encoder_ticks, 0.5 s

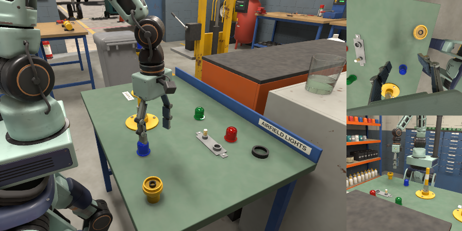R joints -31 10 -50 138 14 36 37, 326 -85 966, 1 1 -100, -92 -38 -2, 89. Torso joints 381. Base. Camera 108 -612 1335, 41 77 -49, 88 -47 0
1697,2159,1476,3618,2210,2460,2469,89,381,0,0,2048

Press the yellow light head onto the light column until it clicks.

2021,2230,1582,3652,2314,2370,1865,89,381,0,0,2048
